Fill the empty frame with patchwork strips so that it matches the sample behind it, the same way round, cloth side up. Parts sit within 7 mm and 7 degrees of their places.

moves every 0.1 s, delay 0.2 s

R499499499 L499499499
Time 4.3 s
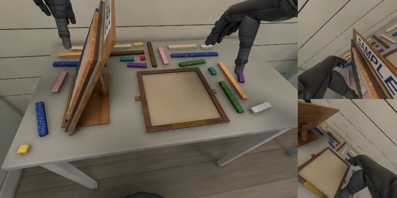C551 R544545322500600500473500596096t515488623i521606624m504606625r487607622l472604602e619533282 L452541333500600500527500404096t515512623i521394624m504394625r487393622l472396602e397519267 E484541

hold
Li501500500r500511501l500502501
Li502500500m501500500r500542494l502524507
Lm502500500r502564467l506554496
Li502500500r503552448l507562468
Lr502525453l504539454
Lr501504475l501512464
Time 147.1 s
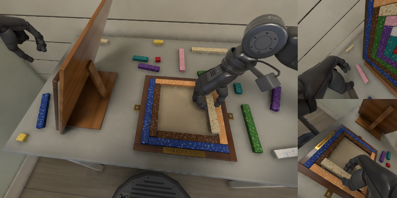C557 R545597307533594488406534508018t516531624i524564625m507564625r490543556l478542551e617550271 L408570340500600500472501404035t515478625i524428626m506428626r490460566l479462559e364553255 E506547

R501502501503500500500
R500503499505500499500
R500504497506500499500
R500504497506500500500
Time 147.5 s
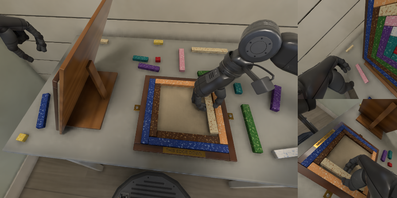C557 R546600307533594490406534508018t516531624i524564625m507564625r490543556l478542551e617551270 L408570340500600500472501404035t515478625i524428626m506428626r490460566l479462559e364553255 E506547

R501502497504500500500
hold
hold
hold
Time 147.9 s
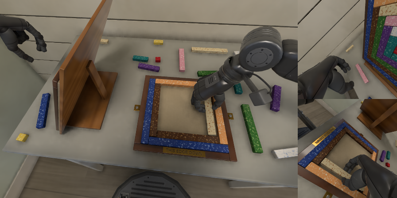C557 R545601307534594496407534511018t516531624i524564625m507564625r490543556l478542551e618551269 L408570340500600500472501404035t515478625i524428626m506428626r490460566l479462559e364553255 E506547

Rt500505498i499497499m500498499
R501498499t500499500i500499500m500499500
Ri500501500m500501500
R502498499t500499500i500502500m500502500
R505498499t500499500i500503500m500503500
R507497498t500498500i500503500m500503500
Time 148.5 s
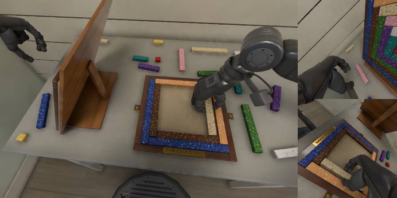C557 R546601307534594496407534511021t516529625i524565625m507565625r490543556l478542551e618551269 L408570340500600500472501404035t515478625i524428626m506428626r490460566l479462559e364553255 E506547

R508498498t500494500i500505500m500505500r500498503l500498503
R508499498r500497504
R506500499r500498507l501498506
hold
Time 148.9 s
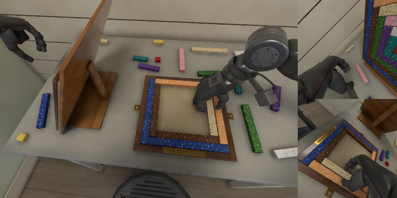C557 R548600307534594496407534511029t515525624i524569625m507569625r490542557l478541552e620551267 L408570340500600501472501404035t515478625i524428626m506428626r490460566l479462559e364553255 E506547

R500499499r500499503
R498497499m499500500r500500502l500500502
R498489499r500500502l500500502
R499480501500501500500r500500502
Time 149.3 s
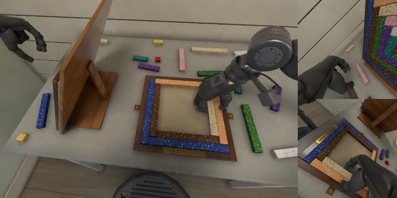C557 R549600307534594496407534511033t515523624i524571625m507571625r490540563l479540557e620551267 L408570340500600500472501404035t515478625i524428626m506428626r490460566l479462559e364553255 E506547

R503474511501506501500r500500502e499486502
R506474523501513503500l500500501
R510481538501521505500
R512491547502527506500 L501498499
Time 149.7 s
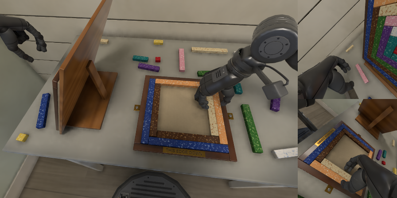C557 R549593310533594495407533516034t515523624i524571625m506571625r490540566l478539559e619546268 L408570340500600500472501404035t515478625i524428626m506428626r490460566l479462559e364553255 E506547

R513497552503530506500
R513498551504530506500
R513498552505530506500e493498508
R513498552505530505500
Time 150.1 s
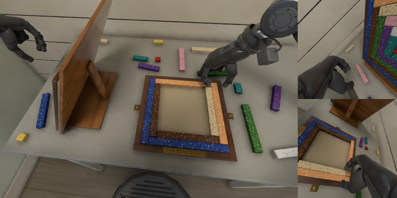C557 R553589328521597486417525550034t515523624i524571625m506571625r490540566l478539559e617547270 L408570340500600500472500404035t515478625i524428626m506428626r490460566l479462559e364553255 E506547

R513498551506530504500
R513498551507530503500
R513498551507530503500
R513498550507530503500
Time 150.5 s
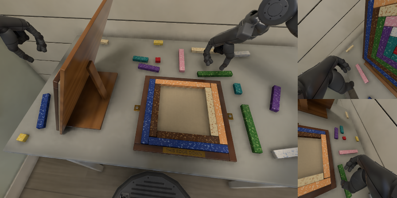C557 R558589350509599486445516582034t515523624i524571625m506571625r490540566l478539559e612547276 L408570340500600501472501404035t515478625i524428626m506428626r490460566l479462559e364553255 E506547

R512498550508529502500e479496520
R511499547508528500500e476495521
R509500542507525500500e475497520
R508503534506521500500e476500518
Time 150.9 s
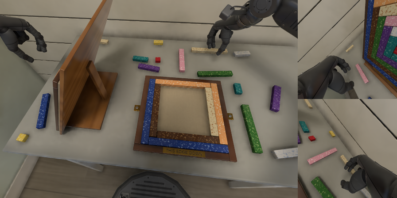C557 R562588371501600493482507598034t515523624i524571625m506571625r490540566l478539559e604545283 L408570339500600500472500404035t515478625i524428626m506428626r490460566l479462559e364553254 E506547

R506505523504514499500
R504506513503509499500
R502505505
hold
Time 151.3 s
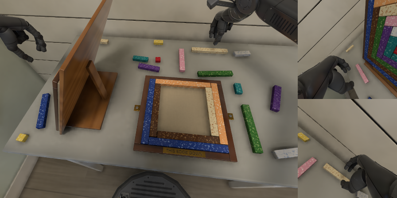C557 R565590384500600499508501600034t515523624i524571625m506571625r490540566l478539559e597546288 L408570339500600501472501404035t515478625i524428626m506428626r490460566l479462559e364553254 E506547

hold
hold
R501506499t500499500i500501500m500501500
R501514499
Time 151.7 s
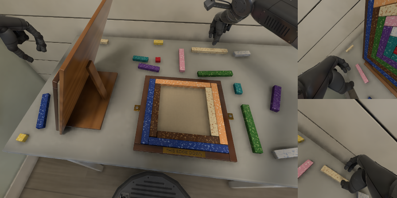C557 R565591385500600500510500599034t515523624i524571625m506571625r490540566l478539559e596546288 L408570339500600501472501404035t515478625i524428626m506428626r490460566l479462559e364553254 E506547

R501523499
R501525499
R501521499
R501512499
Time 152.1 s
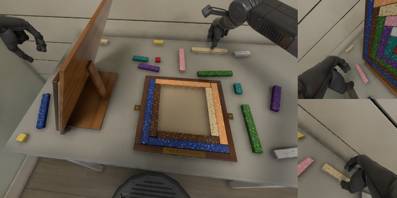C557 R565599385500600500510500599035t515522624i524572625m506572625r490540566l478539559e596550288 L408570339500600500472500404035t515478625i524428626m506428626r490460566l479462559e364553254 E506547

R500505499
hold
hold
R501499499
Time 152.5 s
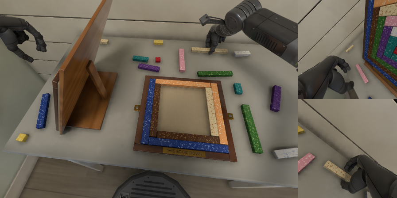C557 R565603385500600500510500599035t515522624i524572625m506572625r490540566l478539559e596552288 L408570339500600501472501404035t515478625i524428626m506428626r490460566l479462559e364553254 E506547

Rt500503500i500498500m500498500
R501500499t500509500i500492500m500492500
R501501499500501500500t500511500i500489500m500489500
Rt500503500i500499500m500499500
Rt500507498i499498499m500498499r500500498l501500498
R501499499t501511497i499497499m500497498r500500497
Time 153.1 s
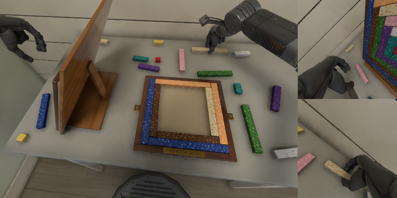C557 R565604385500600500511500599020t515529625i524564625m506565625r490540566l478539559e596552288 L408570339500600500472501404035t515478625i524428626m506428626r490460566l479462559e364553254 E506547

Ri499494499m500495498l501500497
Rm500495499r500500497
R501497499m500495499r500500497l501500498
R501488499l500500498
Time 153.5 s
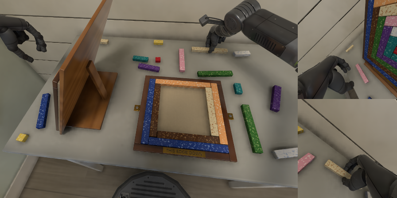C557 R565604385500600500511500599019t515532624i523565625m506565625r490540563l479539557e596552288 L408570339500600500472501404035t515478625i524428626m506428626r490460566l479462559e364553254 E506547

R499478496t500509497m500495498r500500497l500500498
R492468485502500501500e512484493
R484466472505500502500r500501497l500501498e521483486
R475476458507501502500e526490481
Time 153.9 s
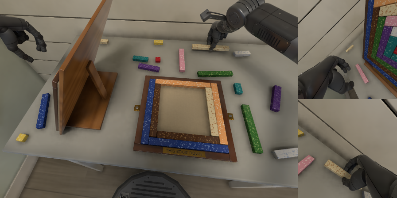C557 R564596383500600501511499599018t515531624i523565625m506565625r490540560l479540554e598549287 L408570339500600500472500404035t515478625i524428626m506428626r490460566l479462559e364553254 E506547

R469488449508501502500e525498480
R466498445508501502500r499501498l500501498e520503483
R465498445509501502500e514503487
R465498445509501502500e510504491
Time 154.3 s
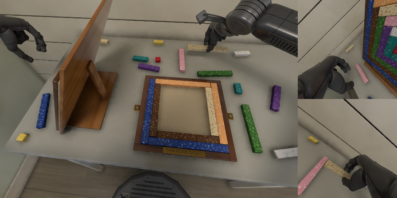C557 R552590365498599513512488598018t515531624i523565625m506565625r490541558l479541552e608547280 L408570339500600500472501404035t515478625i524428626m506428626r490460566l479462559e364553254 E506547

R465498445509500502500t501510498r500501499e504505496
R465498445509500502500e498506502
R466498446508500501500e493506507
R471502453507501501500e488509511
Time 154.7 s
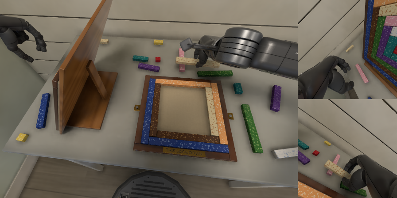C557 R538589344495596526514474596018t515531624i523565625m506565625r490542556l478541551e611548277 L408570340500600500472501404035t515478625i524428626m506428626r490460566l479462559e364553255 E506547

R476505462506500501500e486509512
R485510475503500501500
R492510486501500501500
R497506494
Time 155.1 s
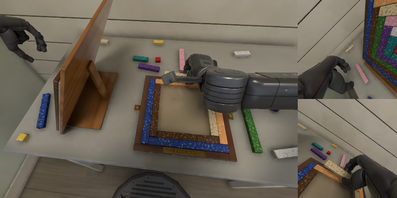C557 R528591328494594535514466593018t515531624i523565625m506565625r490542556l478541551e606552281 L408570340500600500472500404035t515478625i524428626m506428626r490460566l479462559e364553255 E506547

R499502497500500500500
hold
hold
hold
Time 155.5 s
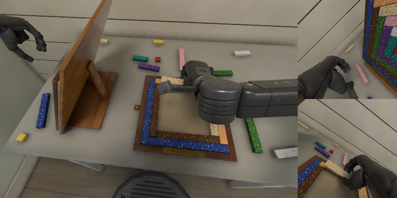C557 R527592327494594535515466593018t515531624i523565625m506565625r490542556l478541551e605553282 L408570340500600501472501404035t515478625i524428626m506428626r490460566l479462559e364553255 E506547

R502506498
R502513497
R502516497500499500500
R501513499
R503508499
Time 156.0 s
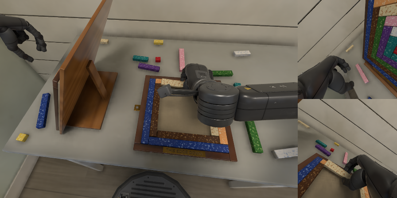C557 R527597326494594535514466593018t515531624i523565625m506565625r490542556l478541551e606556281 L408570340500600500472501404035t515478625i524428626m506428626r490460566l479462559e364553255 E506547

R504504498
R503502498500500497500
R500503499500500494500e492496507
R499504500500501493500
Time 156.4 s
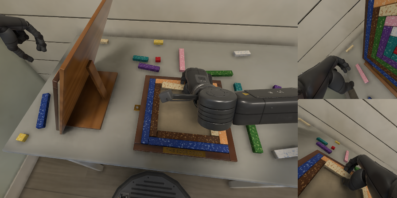C557 R528599326495594535513466593018t516531624i523565625m506565625r490542556l478541551e606558281 L408570340500600501472501404035t515478625i524428626m506428626r490460566l479462559e364553255 E506547

R498504500499500494500
R499502499499500496500
hold
hold
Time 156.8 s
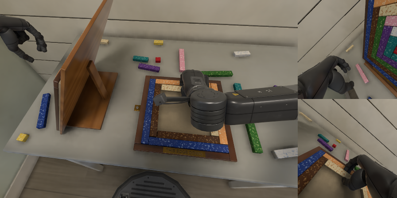C557 R527602327503594534511466593018t516531624i523565625m506565625r490542556l478541551e603557284 L408570340500600500472500404035t515478625i524428626m506428626r490460566l479462559e364553255 E506547

hold
Rt500507498i500496499m500497499r500501500
Rt500502500i500499500m500499500
R500498500t500499500i500501500m500501500r500499500
Rt500499500i500502500m500501500r500499500
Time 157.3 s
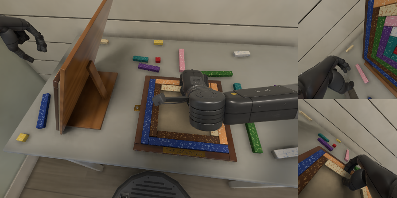C557 R528602327504594534511466593019t515531624i524565625m506565625r490543556l478541551e602557284 L408570340500600501472501404035t515478625i524428626m506428626r490460566l479462559e364553255 E506547

R501497503t500499500i500502500m500502500
R502498506t500498500i500503500m500503500
R503498508t500493500i500505500m500506500r500500501l500499501
R502500507i500504500m500504500r500498503l501498503
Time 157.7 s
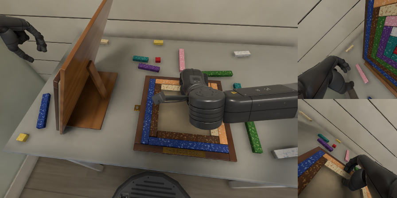C557 R528601328504594534511466593023t515529625i524567625m506567625r490542556l478541551e602557284 L408570340500600501472501404035t515478625i524428626m506428626r490460566l479462559e364553255 E506547

Rr500499506l500498505
R501499501t500497500
R501498498r500500503
R501496497r500500502l501500502
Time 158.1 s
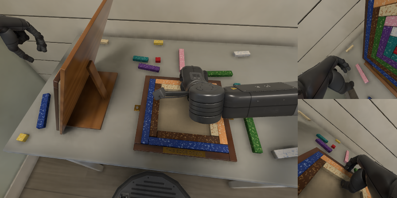C557 R528601330504594534511466593034t515522625i524571625m506571625r490540561l478539555e603556284 L408570340500600501472501404035t515478625i524428626m506428626r490460566l479462559e364553255 E506547

R500488496r500500502
R502480496500499500500t500501500r500500502l501500502
R510474492498492500500r500500502l500500502e520480486
R520474486496483500500r500500502e540476466
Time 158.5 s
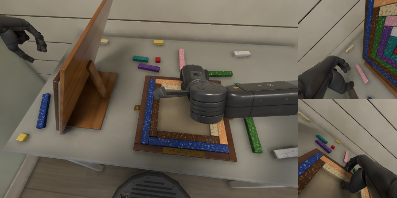C557 R528597329503594534510466593035t515521625i524571625m506571625r490540564l479539558e603555284 L408570340500600500472501404035t515478625i524428626m506428626r490460566l479462559e364553255 E506547

R531481479494474500500r500500502e554480442
R536491474493469499500l500500501e558487425
R539497471493467498500
R538498472493466498500
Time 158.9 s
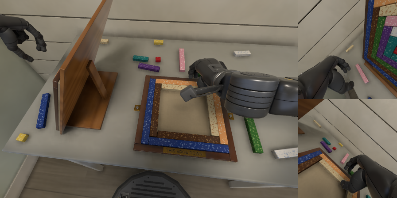C557 R538590322495596526480474594034t515522625i524571625m506571625r490540566l478539559e622546263 L408570340500600501472501404035t515478625i524428626m506428626r490460566l479462559e364553255 E506547

R535498475493468498500
R531497478495471498500
R530497478495473497500
R531498477495472496500
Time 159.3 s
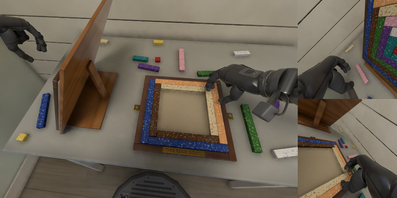C557 R552589311490599514440483578034t515522625i524571625m506571625r490540566l478539560e633545237 L408570340500600501472501404035t515478625i524428626m506428626r490460566l479462559e364553255 E506547

R532498476495470495500
R534499474496468494500
R533499474496468494500
R530501476496470495500
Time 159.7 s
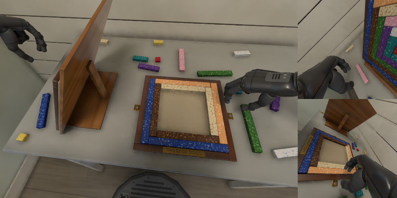C557 R565589301493600505413492548034t515522625i524571625m506571625r490540566l478539560e635546226 L408570340500600501472501404035t515478625i524428626m506428626r490460566l479462559e364553255 E506547

R525503480497475495500
R518506486498483496500
R511507491499490497500
hold
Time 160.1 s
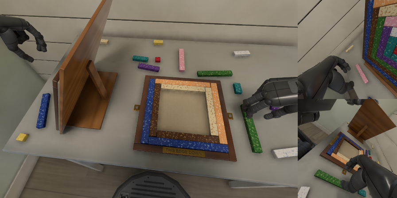C557 R575590293499600501401498516034t515522625i524571625m506571625r490540566l478539560e635546224 L408570340500600501472501404035t515478625i524428626m506428626r490460566l479462559e364553255 E506547

R502502498
R500500499
hold
hold
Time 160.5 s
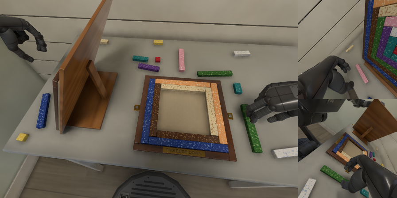C557 R576591292500600500401500512034t515522625i524571625m506571625r490540566l478539560e635546223 L408570340500600501472501404035t515478625i524428626m506428626r490460566l479462559e364553255 E506547

hold
R500499500
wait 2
R500507500t500499500i500501500m500501500
R500515500
R500522499499500500500
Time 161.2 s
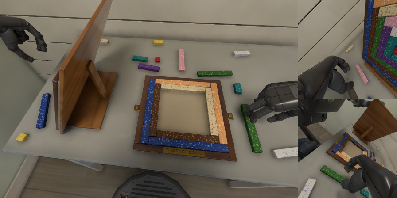C557 R576592292500600501401500512034t515522625i524571625m506571625r490540566l478539560e635546224 L408570340500600501472501404035t515478625i524428626m506428626r490460566l479462559e364553255 E506547

R500525499
R500521499
R500513499
R500506500
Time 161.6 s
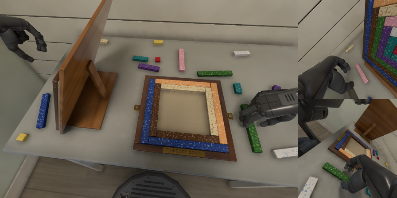C557 R576601292500600499401500512036t515521625i524572625m506572625r490540566l478539560e635548224 L408570340500600501472501404035t515478625i524428626m506428626r490460566l479462559e364553255 E506547

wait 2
R500499499
Rt500504500i500497500m500497500
R500500499t500509500i500491500m500492500
Rt500504500i500496500m500497500
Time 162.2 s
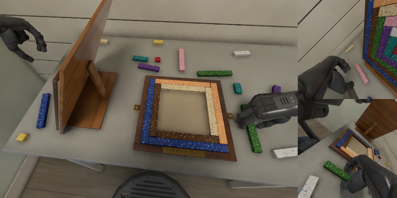C557 R576603292500600500401500512036t515521625i524572625m506572625r490540566l478539560e635548224 L408570340500600501472501404035t515478625i524428626m506428626r490460566l479462559e364553255 E506547

R501500499t500506498i500497499m500498499r500500499l501500499
Rt500502500i500497500m500498500r499500500l501500500
Rt500504500i500495500m500496500r499500500
Rt500502501
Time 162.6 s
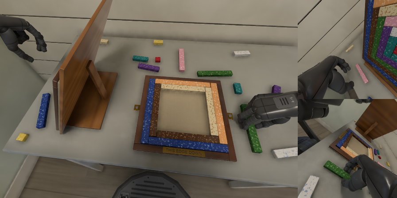C557 R576603292500600500401500512023t515529624i524566625m506567625r490540566l479539559e635548224 L408570340500600501472501404035t515478625i524428626m506428626r490460566l479462559e364553255 E506547

Rt500498500i500501500m500495500
R500498499501499500500t500503499i500498499m500499499r501500500
R500490499t500508498i499496499m500498499r501500498l500500498
R498479500500500501500t501514496i499493498m500497498r500500497
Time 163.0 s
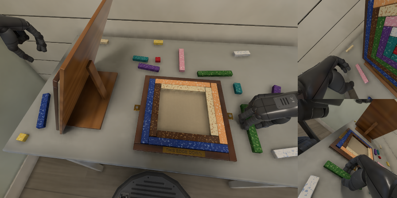C557 R576603292500600500401500512021t515528625i524564625m507563625r490540566l479539560e635548224 L408570340500600501472501404035t515478625i524428626m506428626r490460566l479462559e364553255 E506547

R485469503499501503500t501512497r500500497l501500497
R470467507499500505500m499495498r500500497l501501497
R455477510499500507500r500500497
R446488513498501508500r500500497l500500498
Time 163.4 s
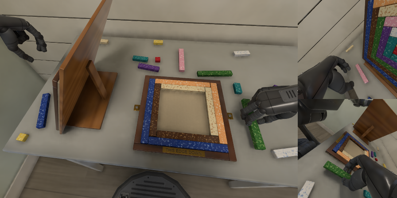C557 R570593293496600500401496512018t515530624i524563625m507564625r490540563l479539556e634547227 L408570340500600501472501404035t515478625i524428626m506428626r490460566l479462559e364553255 E506547

R441496514498501509500m500496499r500500497l500500498e492498541
R440497514499500510500e488498544
R441497514499500510500r500501497l500501498
R440497514499501510500
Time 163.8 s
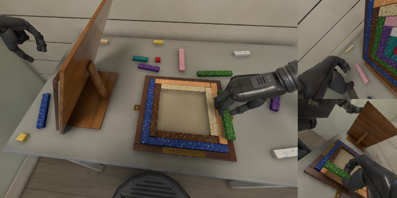C557 R547590299485599497402485512018t515530624i524563625m506564625r490540559l479540554e631546244 L408570340500600501472501404035t515478625i524428626m506428626r490460566l479462559e364553255 E506547

R441497514499501510500
R443498513499500510500r499501498l500501498e477504542
R450501511499500509500
R459505509500501507500
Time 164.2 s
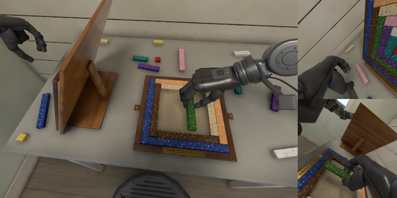C557 R522589305472596495405473513018t515530624i524563625m506564625r490541557l479541552e623548262 L408570340500600500472500404035t515478625i524428626m506428626r490460566l479462559e364553255 E506547

R474509506500501505500r500502499
R487510503
R496507501
hold
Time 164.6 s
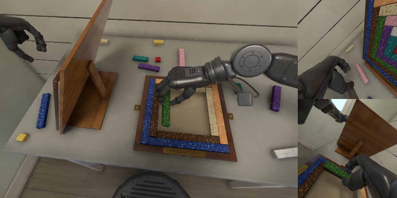C557 R510592307465594494407467514018t515530624i524563625m506564625r490543556l478541551e616551271 L408570340500600500472501404035t515478625i524428626m506428626r490460566l479462559e364553255 E506547

hold
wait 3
R502499499
hold
hold
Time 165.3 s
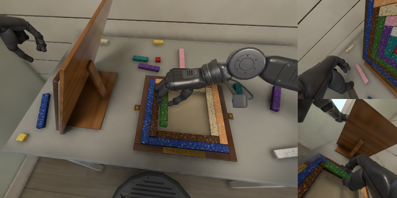C557 R510593308465594494407466514018t515530624i524563625m506564625r490543556l478541551e616551271 L408570340500600500472501404035t515478625i524428626m506428626r490460566l479462559e364553255 E506547

hold
R500506499500501501500
R500512499
R501515499500501500500
R501512500
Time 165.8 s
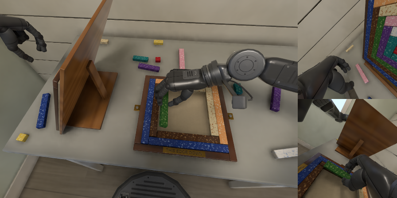C557 R509595308464593494407466515018t515530624i524563625m506564625r490543556l478541551e616553271 L408570340500600500472501404035t515478625i524428626m506428626r490460566l479462559e364553255 E506547

R501508501e499501501
R501504503
R501502502503500500500
R500503498506500500500
